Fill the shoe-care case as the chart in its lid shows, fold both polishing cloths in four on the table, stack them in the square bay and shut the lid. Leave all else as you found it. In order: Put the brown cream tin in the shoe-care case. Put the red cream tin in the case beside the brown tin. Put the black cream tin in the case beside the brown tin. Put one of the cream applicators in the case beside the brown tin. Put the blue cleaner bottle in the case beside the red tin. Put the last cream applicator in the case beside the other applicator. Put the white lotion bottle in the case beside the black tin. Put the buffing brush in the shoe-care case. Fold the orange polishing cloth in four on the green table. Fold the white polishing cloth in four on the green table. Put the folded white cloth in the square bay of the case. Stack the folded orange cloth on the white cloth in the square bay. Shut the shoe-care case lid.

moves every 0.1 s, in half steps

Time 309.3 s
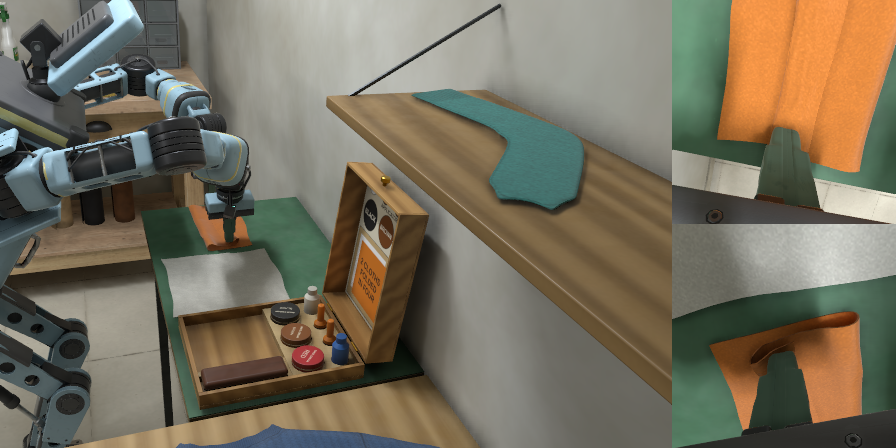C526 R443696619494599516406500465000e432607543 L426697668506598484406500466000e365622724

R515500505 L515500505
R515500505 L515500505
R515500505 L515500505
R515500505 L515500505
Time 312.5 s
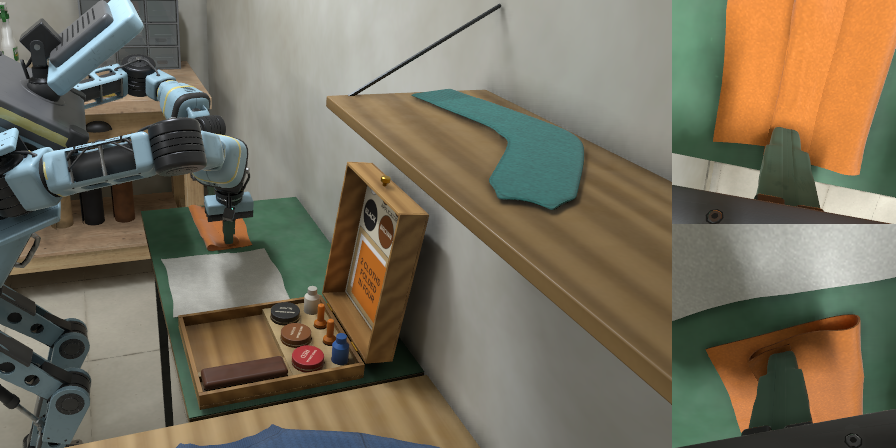C526 R443698619494598517406500466000e432608543 L425698667506598484406500466000e365622724

R504504501 L502502501
R506502502 L506500502
R509502503 L509502503
R511504504 L511502504
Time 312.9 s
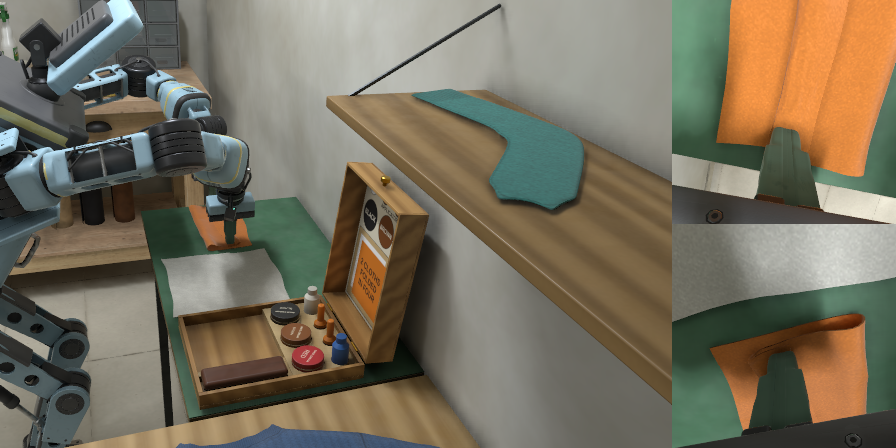C526 R444698620494598516406500466000e432609544 L426698668506598484406500466000e365622724

R511504504 L511500504
R513502505 L513500505
R515502505 L513500505
R513504505 L512502507
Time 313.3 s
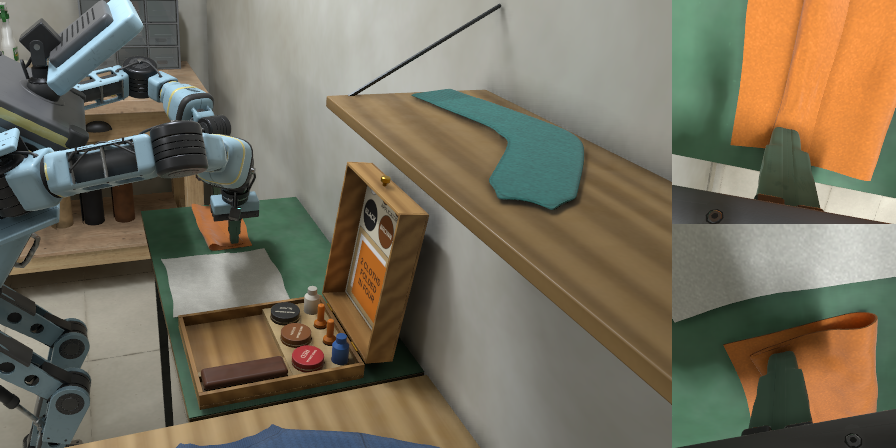C526 R446698621494598516406500466000e432610545 L429698669506598484406500466000e366623723

hold
L504500501
L502500501
hold
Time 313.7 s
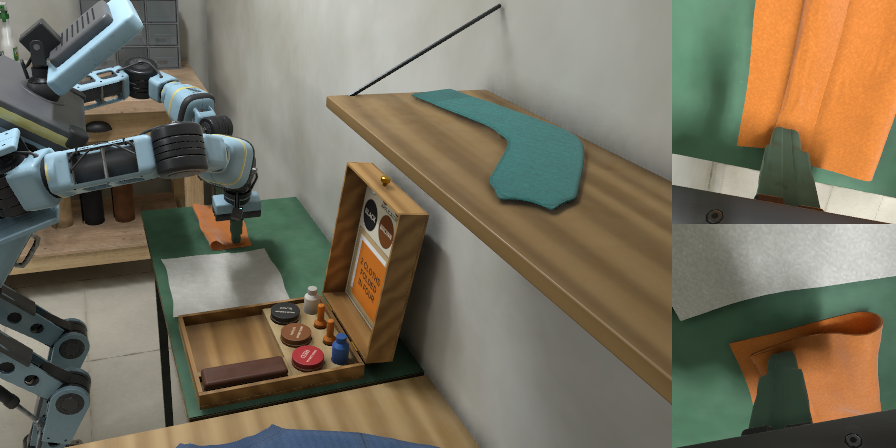C526 R447698621494598516406500466000e432610545 L430698669506598484406500466000e367623723

R503502499500500500513 L500500500500500500513
R502500501 L500496500
R502496501501500498500 L500492500501500498500
R499490502 L498488499
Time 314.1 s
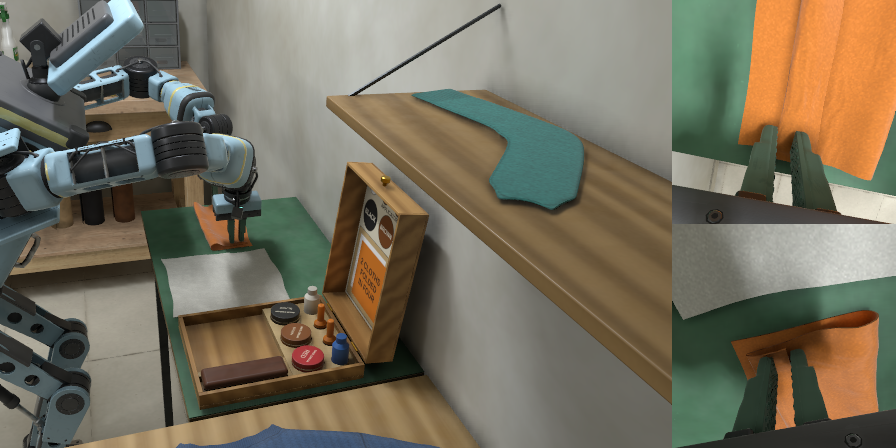C526 R447697621495598517406501466013e432610545 L430697669507598484406501466013e366623723

R497486501501500496500 L494486498501500496500
R494488500501500496500 L487490495
R491494497501500496500 L481496493501500496500
R491502497 L482500491
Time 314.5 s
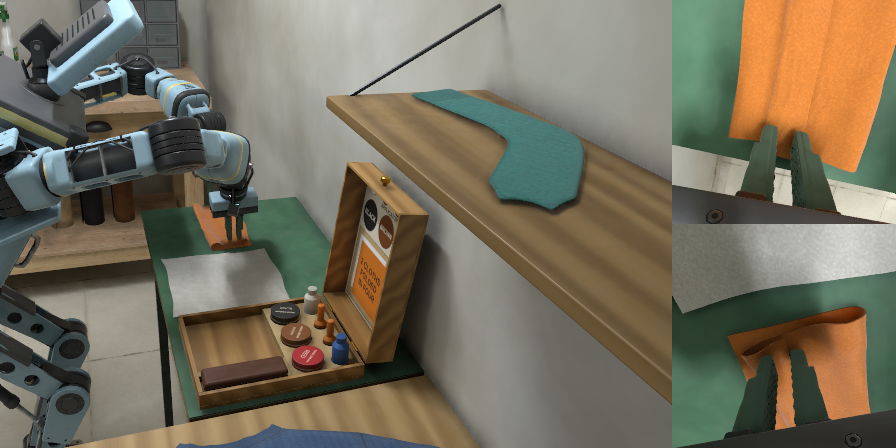C526 R446695621497598517406504466013e432608544 L427695668509598485406504466013e364621724

R492508497501500498500 L484504492503502499500
R494512498 L489512496
R498512499e499498504 L494516498
R500512500 L498514499e499502502
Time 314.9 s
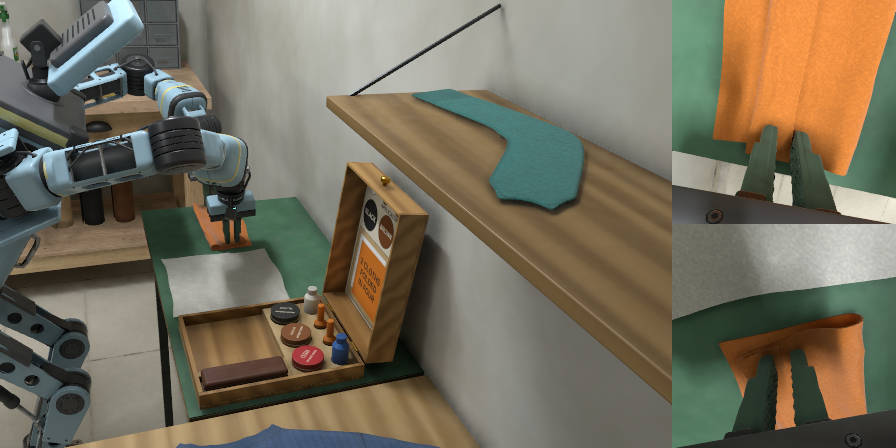C526 R445698620498598518406504466013e432607544 L425698667509599486406504466013e364622725

R501508503 L500510500e501498498
hold
hold
hold
R500504500502500501505 L502502501500498500505
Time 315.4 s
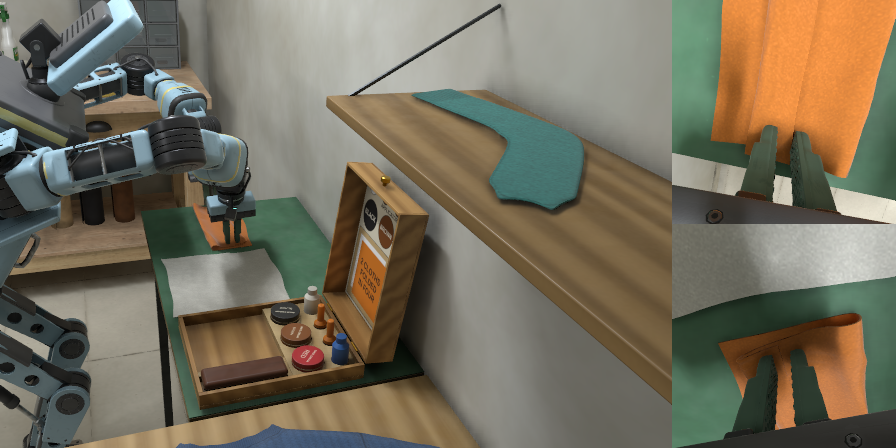C526 R445698621498598518406504466013e431607545 L425698667510599486406504466013e364621725

R502504501502500501510 L504502501500498500510
L506502502
R502506501499500502506 L504504501499502502506
L506502502
